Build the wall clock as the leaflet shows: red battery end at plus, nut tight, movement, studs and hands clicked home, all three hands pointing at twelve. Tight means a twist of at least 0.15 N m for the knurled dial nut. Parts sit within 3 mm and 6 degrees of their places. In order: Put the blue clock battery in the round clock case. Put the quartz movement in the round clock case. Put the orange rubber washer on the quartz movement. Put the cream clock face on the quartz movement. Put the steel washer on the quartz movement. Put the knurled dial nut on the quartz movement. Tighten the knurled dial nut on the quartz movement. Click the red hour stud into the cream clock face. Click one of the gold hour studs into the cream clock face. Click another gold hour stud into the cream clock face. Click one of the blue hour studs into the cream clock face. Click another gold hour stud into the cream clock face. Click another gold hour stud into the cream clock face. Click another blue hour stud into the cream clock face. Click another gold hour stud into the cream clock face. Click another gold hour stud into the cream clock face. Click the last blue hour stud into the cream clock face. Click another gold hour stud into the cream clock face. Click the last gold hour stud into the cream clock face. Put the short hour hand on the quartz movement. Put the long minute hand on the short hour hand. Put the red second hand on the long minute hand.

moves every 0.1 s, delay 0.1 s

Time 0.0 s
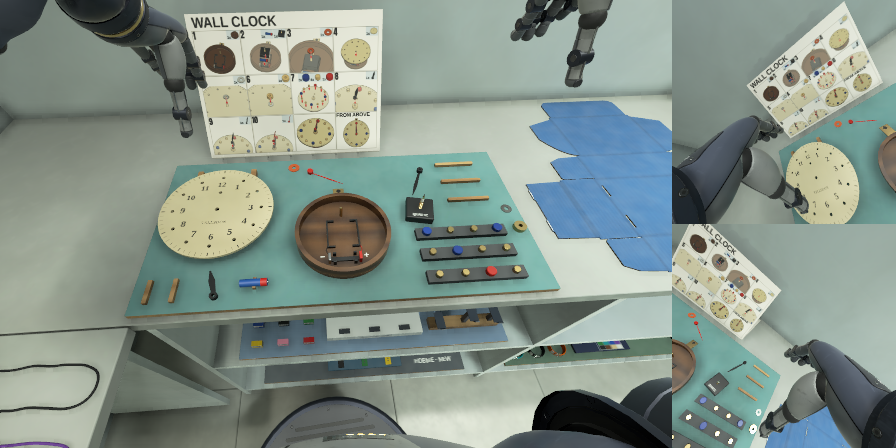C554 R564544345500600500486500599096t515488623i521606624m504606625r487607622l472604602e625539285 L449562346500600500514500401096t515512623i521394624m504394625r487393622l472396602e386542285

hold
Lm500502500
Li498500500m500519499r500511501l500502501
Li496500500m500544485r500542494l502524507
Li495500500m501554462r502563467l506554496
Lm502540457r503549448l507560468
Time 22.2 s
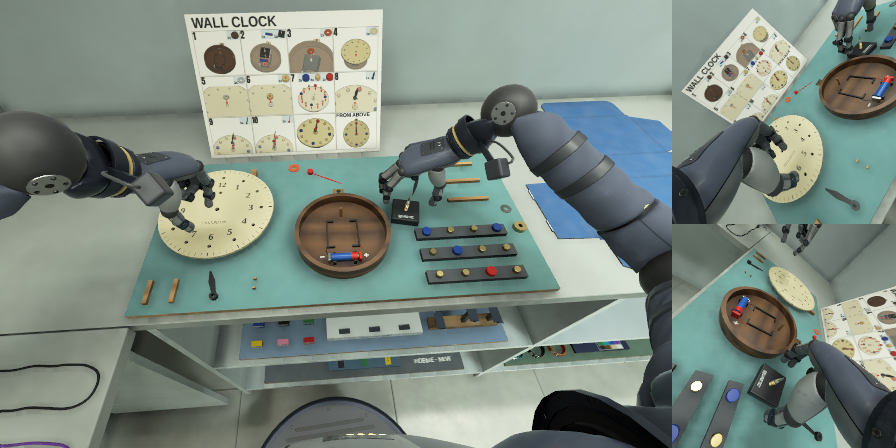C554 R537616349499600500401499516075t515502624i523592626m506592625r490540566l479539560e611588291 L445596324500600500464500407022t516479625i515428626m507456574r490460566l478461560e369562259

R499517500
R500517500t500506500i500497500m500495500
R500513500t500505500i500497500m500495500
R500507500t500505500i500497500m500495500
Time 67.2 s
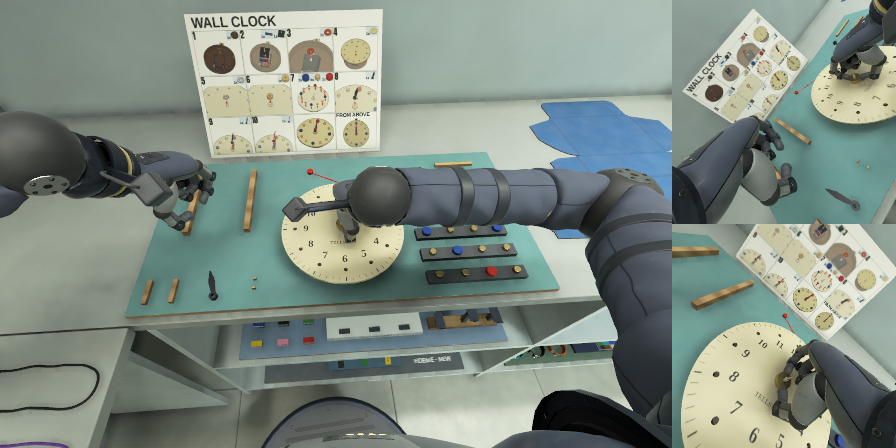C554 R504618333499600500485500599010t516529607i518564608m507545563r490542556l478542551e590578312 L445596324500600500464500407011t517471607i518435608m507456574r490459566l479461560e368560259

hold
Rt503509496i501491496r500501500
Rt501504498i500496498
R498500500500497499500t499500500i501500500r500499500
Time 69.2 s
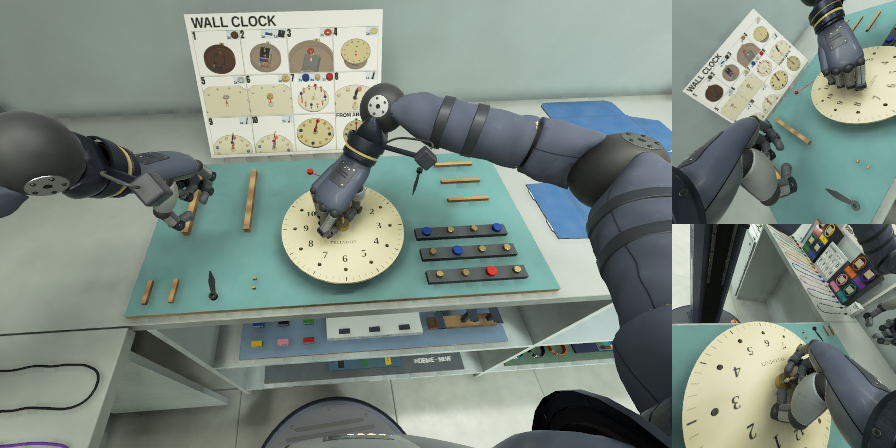C554 R502618333500600500438500422014t517526607i518567608m507544574r490541565l478540558e586567317 L445595324500600500464500407011t517471607i518435608m507456574r490459566l479461560e368560259

R499499499500460499500l501500501e463494511
hold
R502500500501497499500
hold
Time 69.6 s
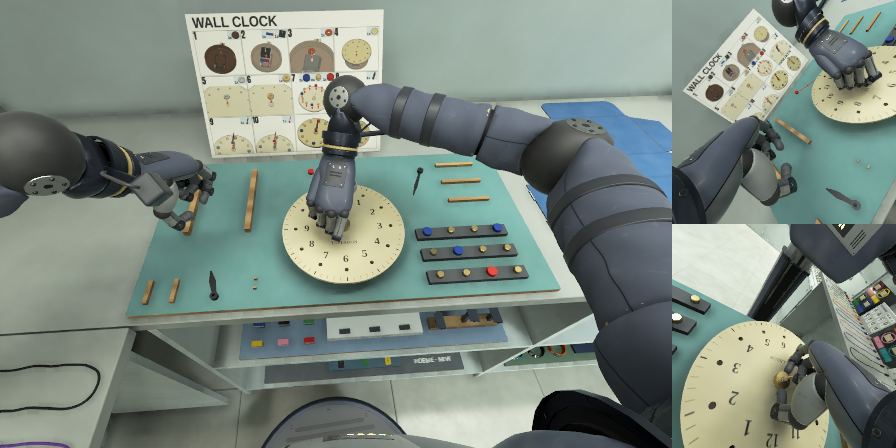C554 R502618333500600500480500402014t517526607i518567608m507544574r490541566l479540559e572566322 L445596324500600500464500407011t517471607i518435608m507456574r490459566l479461560e369560259

Rt501503500i500497500
Rt501505500i500495500
R501500500500501500500i500495500
R501500500500502500500t500499500i500499500
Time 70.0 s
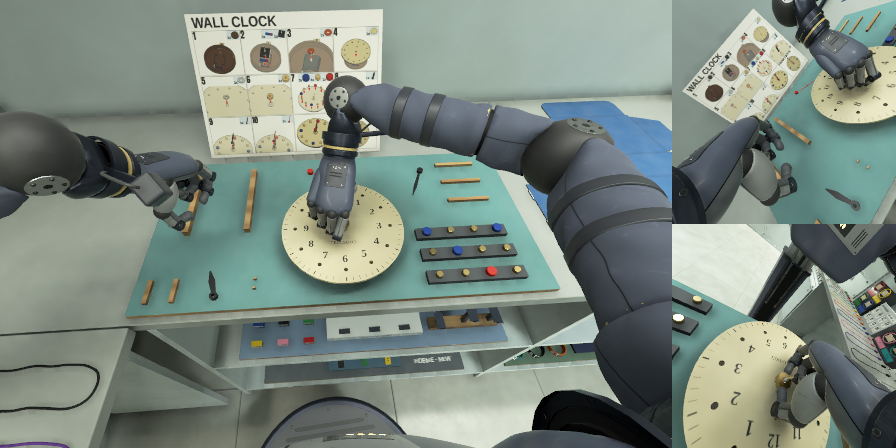C554 R502618333500600500480500402011t517528607i518565608m507544574r490541566l479540559e572566322 L445596324500600500464500407011t517471607i518435608m507456574r490459566l479461560e368560259

R501501500500502500500t500501498i501497498m500500499
R501501500500508500500t500506497i501493496m500500497r500500497l500500498
R501500500500516500500t501509496i502491495
R501500501500532500500i501492496m500500497r500500497l501500497
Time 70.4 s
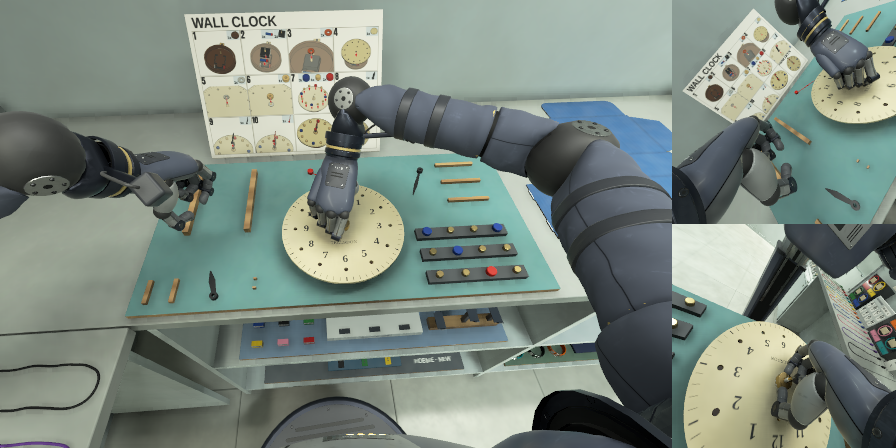C554 R503619333500600500471500404009t517529606i518563607m507544572r490541564l479540558e574566321 L445596324500600500464500407011t517471607i518435608m507456574r490459566l479461560e368560259

R501500501500548500500t502509497i502491496m500500497r500500497e541503486
R502500501500557500500m500500497l501500498
R502500501500559500500m500500497r500500497l500500498e547494479
R502500501500554501500i501490496m500500497l500500498
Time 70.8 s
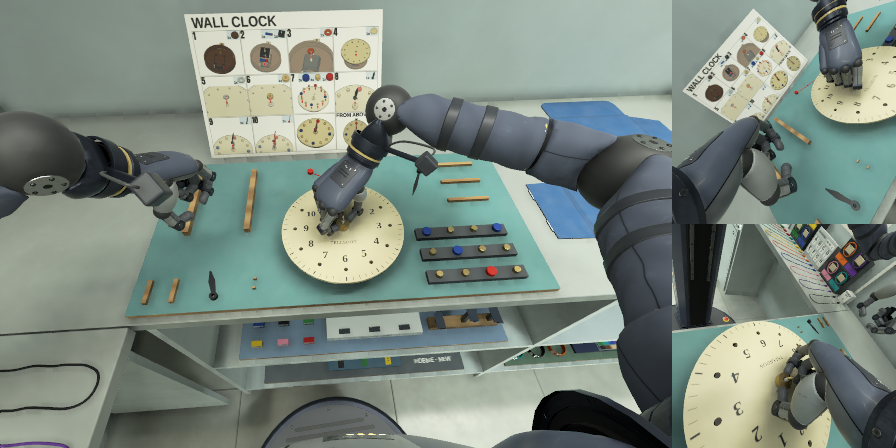C554 R503618334501600500415501447009t517530606i518564607m507544568r490541561l479540555e589567316 L445596324500600500464500407011t517471607i518435608m507456574r490459566l479461560e368560259

R502500500500547501500m500500497r500501497l500500498
R502500500500543501500
R501500500500541501500m500500497r500501498l500501498e514501490
R501500500500541500500e508513492
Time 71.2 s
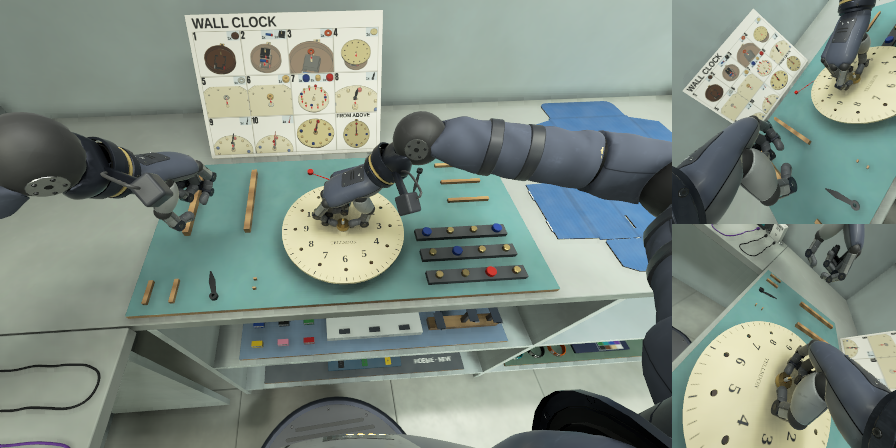C554 R504619334501600500401501513009t518530606i518564608m507544565r490541558l479540553e602564309 L445596324500600500464500407011t517471607i518435608m507456574r490459566l479461560e368560259

R501500500500541500500
R501501499501543500500m500501499r499501499l500501499
R501501499501546500500
R501501499500551500500
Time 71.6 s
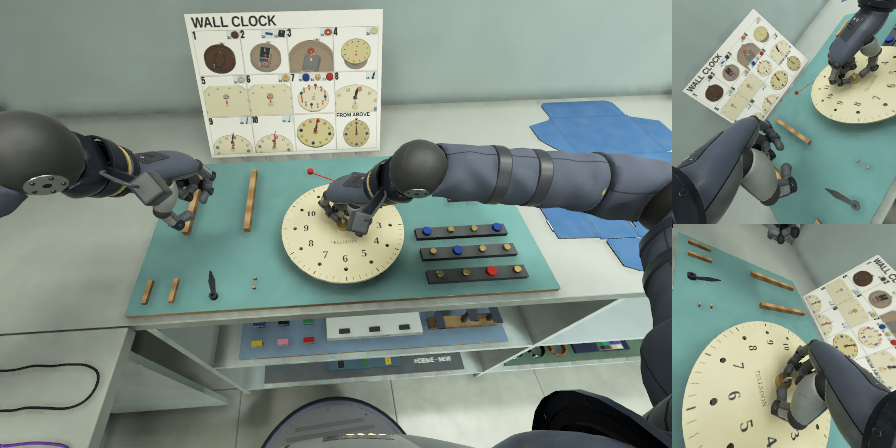C554 R504618334500600500422500562009t518530606i518564608m507544563r490542557l478541552e603569307 L445595324500600500464500407011t517471607i518435608m507456574r490459566l479461560e368560259

R501501499500555500500
R501500500500543500500
R500500500500520499500
R500500500500505499500
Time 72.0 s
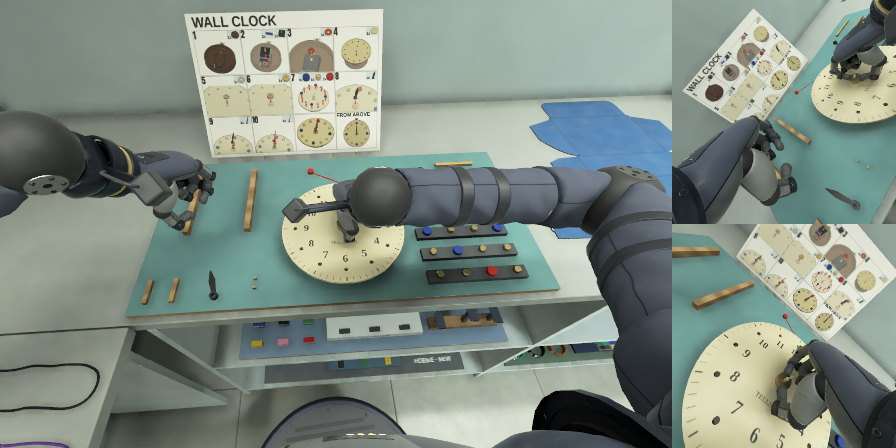C554 R504618333499600500485500599009t518529607i518563608m507545562r489542556l478542551e591577313 L445595324500600500464500407011t517471607i518435608m507456574r490459566l479461560e369560259

hold
Rr500501499
Rt500504498i501496498
R500500501500499500500t500499500i500500501r500499500
R500500501500493500500t500498500i500502500r500499500
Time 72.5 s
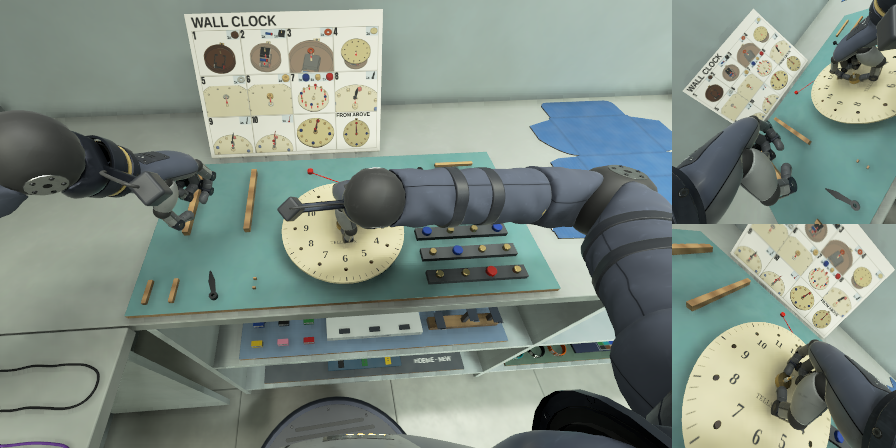C554 R504618333500600500486500599009t518529607i518563608m507545562r490543556l478542551e589577313 L445595324500600500464500407011t517471607i518435608m507456574r490459566l479461560e368560259

R500501501500485500500t500497501i500503500e514491496
R500501500499471500500t499497500i499503499
R500500500499456500500
R500500501500450500500i500501500e531477487
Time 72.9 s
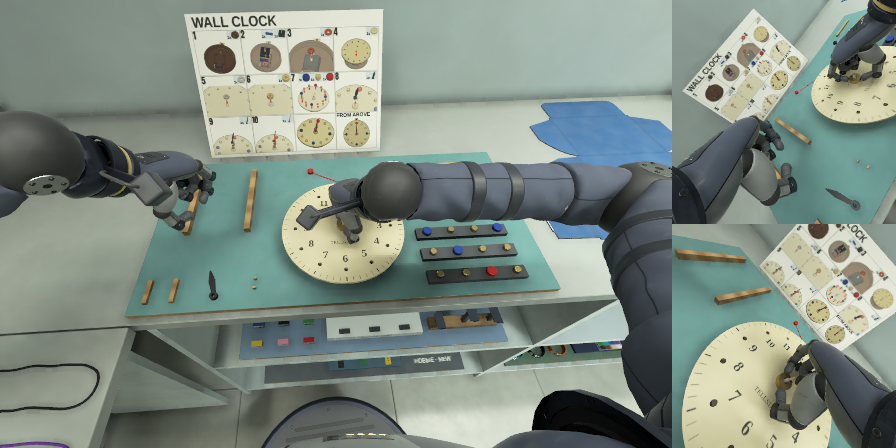C554 R504619334500600500463501593014t518526607i517566608m507545562r490542556l478542551e595574311 L445595324500600500464500407011t517471607i518435608m507456574r490459566l479461560e368560259

R500499501500452501500t500501499i500501500m500499505r500498503l500499504
R499499501500456501500m500499506r500499506l500499503
R499500500500458501500m500500507r500499505l501498506
R499500500500459501500m500500506
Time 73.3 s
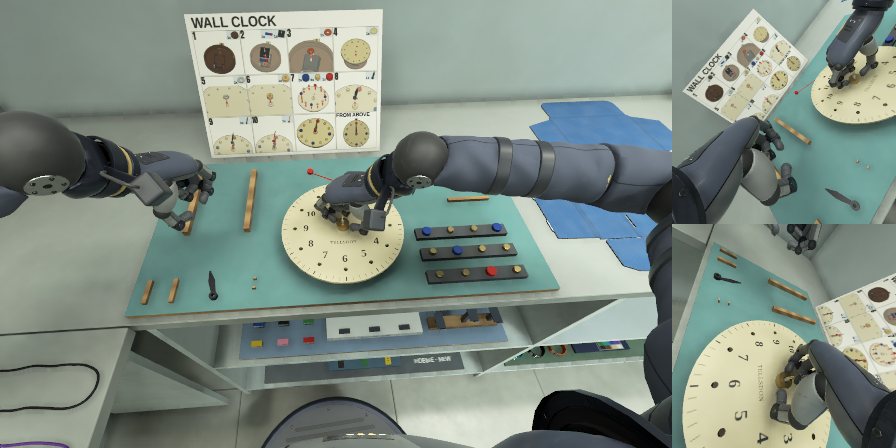C554 R504619334501600500409501541014t517526606i517568608m507544567r490540560l478541554e603566308 L445596324500600500464500407011t517471607i518435608m507456574r490459566l479461560e368560259

R499499501499459501500m499500505r500500502l500500503
R498499500499457501500r500500502l500500502
R498500500500455501500m500500502r500500502e477502514
R499500499500451500500r500500502
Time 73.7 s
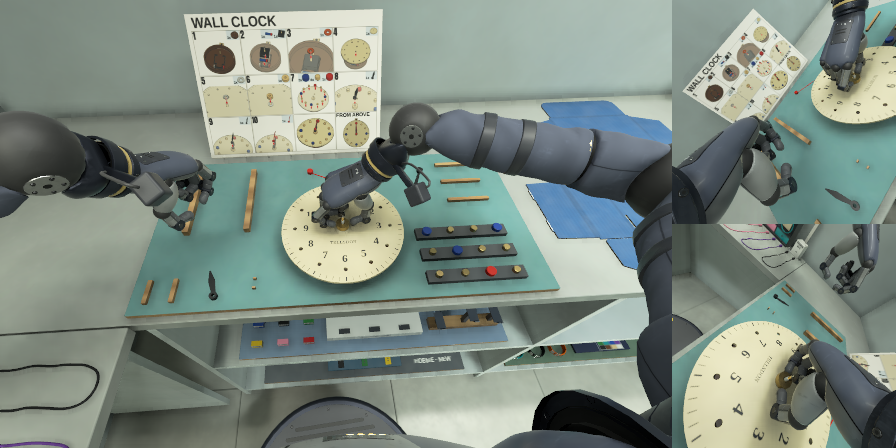C554 R503619334500600500402500479014t517526606i517568608m506544573r490540563l478539558e600566310 L445596324500600500464500407011t517471607i518435608m507456574r490459566l479461560e368560259

R499499499500446500500r500500502l501500501
R499500498500443500500r500500502e454502520
R499501498500441500500
R499500499500450499500
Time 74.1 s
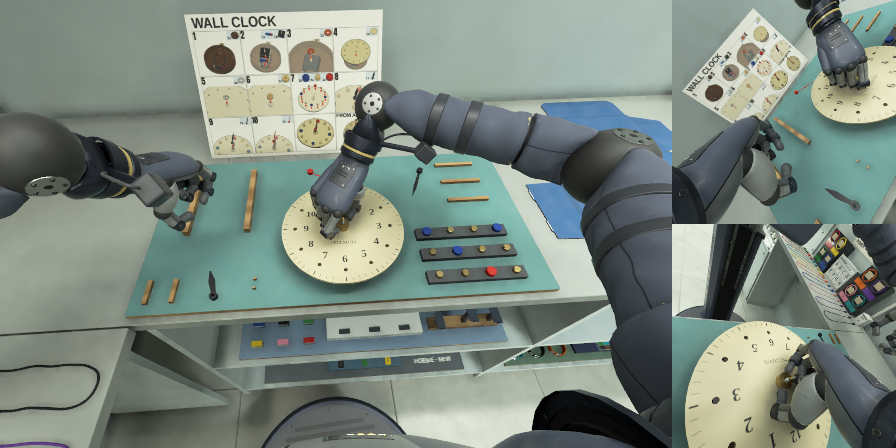C554 R503618333499600501447500415014t517526606i517568608m506544574r490540566l479539560e584567318 L445596324500600500464500407011t517471607i518435608m507456574r490459566l479461560e368560259

R499499499500472499500
hold
hold
hold
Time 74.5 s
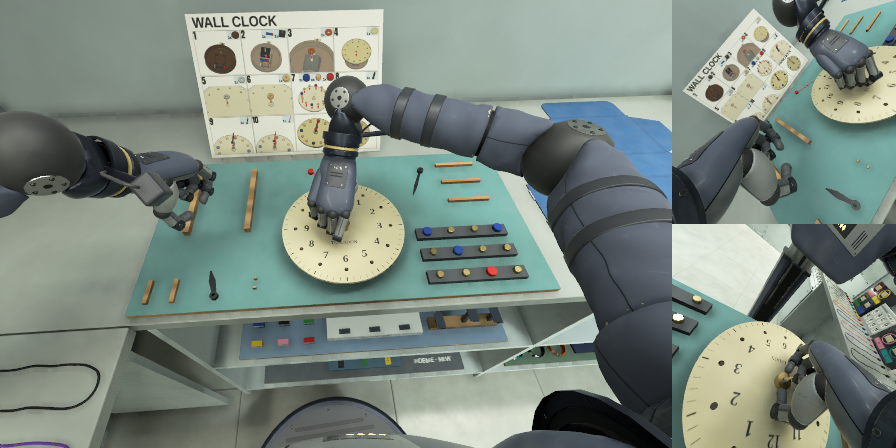C554 R503618333499600500480500402014t517526606i517568608m506544574r490540566l479539560e572566322 L445596324500600500464500407011t517471607i518435608m507456574r490459566l479461560e368560259

hold
Rt500502500i500497500
R500501500500501500500t500505500i500495500
R501500500500502500500i501495500
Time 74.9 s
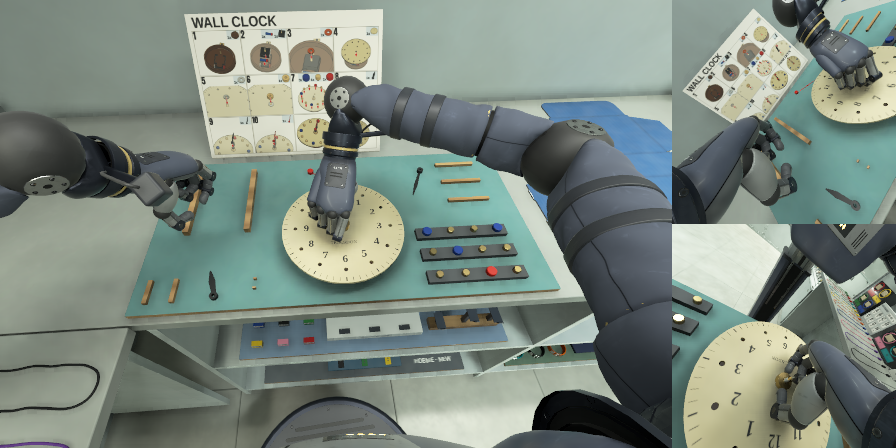C554 R503618333500600500480500402013t517527606i517566608m506544574r490540566l479539560e572566321 L445596324500600500464500407011t517471607i518435608m507456574r490459566l479461560e368560259

R501500500500503500500t500499500i500499500
R500500500500509500500t501501499i501497498m500500499r500500499l500500499e507497499
R500501500500519500500t501506497i501493496m500500497r500500497l500500497
R501500501500536500500t501509497i501491496
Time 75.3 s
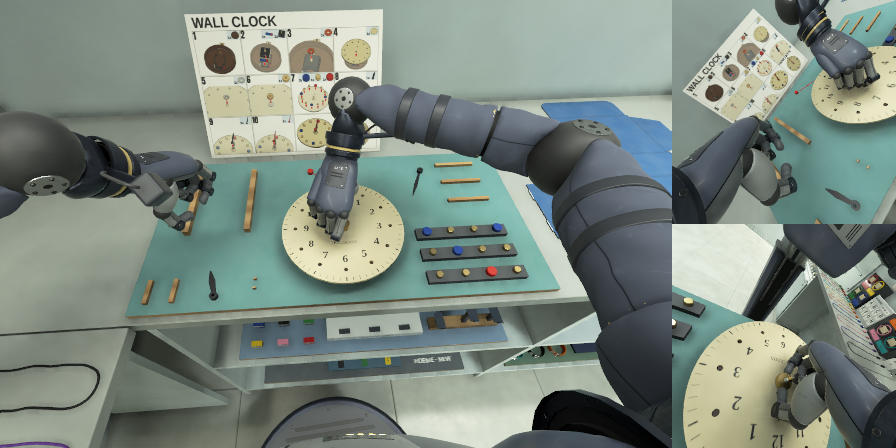C554 R503619333500600500470500405011t517528606i518564608m506544573r490540565l479539559e574566321 L445596324500600500464500407011t517471607i518435608m507456574r490459566l479461560e368560259

R502500501500551500500t501508497m500500497r500500497l501500497e544502485
R502500501500557500500t501509497i501491497m500500497r500500497
R502500501500557500500i502491496m500500497l501501498
R502500501500552501500m500500497r500500497l500500498e537492481
